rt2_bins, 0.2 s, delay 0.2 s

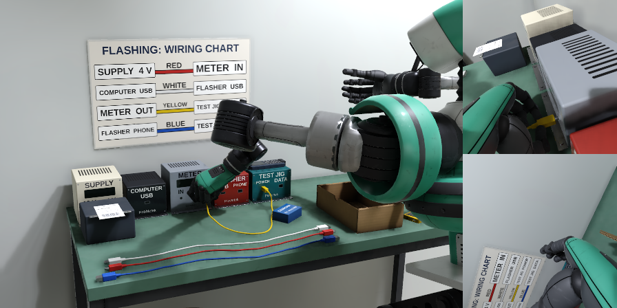R 501 6 378, 61 79 11, 75 -53 -39, 96, tips 15 -12 123, 21 106 124, 4 106 125, -13 107 122, -28 104 102. L 654 360 31, 39 6 -92, 6 -100 -4, 1, tips 17 -35 107, 18 -57 109, 7 -45 62, -10 -43 56, -22 -42 51. Base. Camera -683 803 527, 90 -36 -25, -37 -93 0

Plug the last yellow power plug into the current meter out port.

0 128 128 128 128 128 128 0 128 128 128 128 128 128 128 128 128 128 128 128 128 128 128 130 128 128 128 128 130 255 128 128 128 128 128 128 128 128 128 128 128 128 128 128 128 128 128 128
